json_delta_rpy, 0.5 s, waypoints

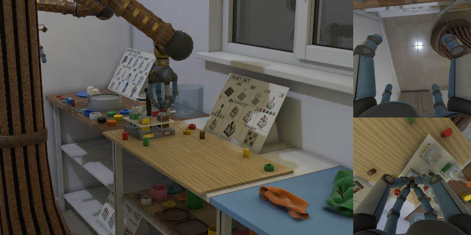R 550 -7 153, 1 0 -100, 15 99 0, 24, tips 0 -22 179, 22 -1 179, 0 21 179, -21 0 179. L 111 655 310, 0 0 -100, 66 -75 0, 195, tips 0 110 179, 110 0 179, 0 -110 179, -110 0 179. Base. Camera -548 -2062 698, 48 84 -25, 87 -49 0

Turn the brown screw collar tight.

{"right": {"position": {"x": -1.0, "y": -1.7, "z": 4.0}, "rotation": {"roll": -0.3, "pitch": 0.4, "yaw": 11.1}, "grip": 0.13, "thumb": {"thumb_x": 0.0, "thumb_y": 0.7, "thumb_z": -0.1}, "index": {"index_x": 0.0, "index_y": 0.1, "index_z": 0.2}, "middle": {"middle_x": -0.1, "middle_y": 1.3, "middle_z": 0.6}, "ring": {"ring_x": -0.5, "ring_y": 0.0, "ring_z": 0.3}}, "left": {"position": {"x": 0.3, "y": -0.3, "z": 0.1}}, "base": {"forward": 0.0, "left": -0.2, "turn_left": 0.0}}
